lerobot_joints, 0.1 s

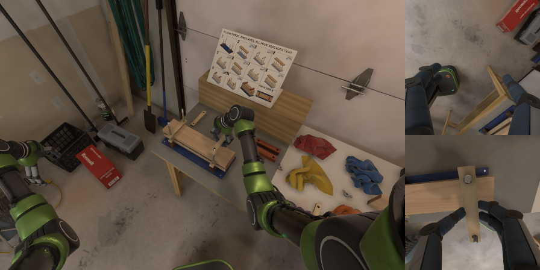R joints 4 20 83 30 -76 132, 640 -204 201, 0 0 -100, -71 -70 0, 19, tips 0 -20 145, 12 16 146, -12 17 146. L joints 36 29 78 31 -80 131, 601 529 250, 0 0 -100, 96 -26 0, 112, tips 0 65 145, 12 -64 147, -12 -64 147. Torso joints 779. Base. Camera 109 -13 977, 60 -11 -79, -18 -98 0
{"right_j1.pos": 3.8, "right_j2.pos": 20.4, "right_j3.pos": 83.1, "right_j4.pos": 29.6, "right_j5.pos": -76.2, "right_j6.pos": 131.8, "right_grip.pos": 15, "right_thumb_x.pos": 0.0, "right_thumb_y.pos": -19.6, "right_thumb_z.pos": 144.9, "right_index_x.pos": 11.5, "right_index_y.pos": 16.3, "right_index_z.pos": 146.0, "right_middle_x.pos": -11.5, "right_middle_y.pos": 16.7, "right_middle_z.pos": 146.1, "left_j1.pos": 35.9, "left_j2.pos": 29.3, "left_j3.pos": 77.5, "left_j4.pos": 30.5, "left_j5.pos": -80.3, "left_j6.pos": 130.8, "left_grip.pos": 89, "left_thumb_x.pos": 0.0, "left_thumb_y.pos": 65.2, "left_thumb_z.pos": 145.3, "left_index_x.pos": 11.5, "left_index_y.pos": -63.6, "left_index_z.pos": 146.6, "left_middle_x.pos": -11.5, "left_middle_y.pos": -63.7, "left_middle_z.pos": 146.6, "t1.pos": 778.8, "forward.pos": 0.0, "left.pos": 0.0, "turn_left.pos": 0.0}

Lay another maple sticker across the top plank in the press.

{"right_j1.pos": 5.3, "right_j2.pos": 17.8, "right_j3.pos": 78.3, "right_j4.pos": 35.2, "right_j5.pos": -67.9, "right_j6.pos": 125.0, "right_grip.pos": 3, "right_thumb_x.pos": 0.0, "right_thumb_y.pos": -9.0, "right_thumb_z.pos": 141.5, "right_index_x.pos": 11.5, "right_index_y.pos": 5.9, "right_index_z.pos": 142.3, "right_middle_x.pos": -11.5, "right_middle_y.pos": 7.2, "right_middle_z.pos": 143.0, "left_j1.pos": 35.9, "left_j2.pos": 29.3, "left_j3.pos": 77.5, "left_j4.pos": 30.5, "left_j5.pos": -80.3, "left_j6.pos": 130.7, "left_grip.pos": 89, "left_thumb_x.pos": 0.0, "left_thumb_y.pos": 65.0, "left_thumb_z.pos": 145.4, "left_index_x.pos": 11.5, "left_index_y.pos": -63.6, "left_index_z.pos": 146.6, "left_middle_x.pos": -11.5, "left_middle_y.pos": -63.6, "left_middle_z.pos": 146.5, "t1.pos": 778.8, "forward.pos": -0.1, "left.pos": 0.0, "turn_left.pos": 0.0}
